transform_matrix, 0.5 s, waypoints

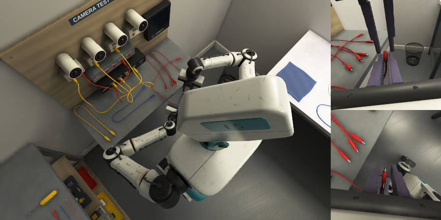R 337 -235 64, -1 1 -100, -91 -41 0, 26. L 323 -199 53, 37 -86 -36, -92 -39 0, 10. Base. Camera 107 223 1038, 22 -27 -94, -69 -72 4
right matrix: 0.408 -0.913 -0.006 0.337 -0.913 -0.408 0.006 -0.235 -0.008 0.003 -1.000 0.064; gripper: 0.026
left matrix: 0.139 -0.920 0.367 0.323 -0.331 -0.392 -0.858 -0.199 0.934 -0.002 -0.358 0.053; gripper: 0.010
base: 0.000 0.000 0.000

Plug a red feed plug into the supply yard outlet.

right matrix: 0.696 -0.718 -0.007 0.394 -0.718 -0.696 0.003 -0.234 -0.007 0.003 -1.000 0.074
left matrix: 0.130 -0.924 0.359 0.322 -0.323 -0.382 -0.866 -0.200 0.937 -0.004 -0.349 0.053; gripper: 0.000
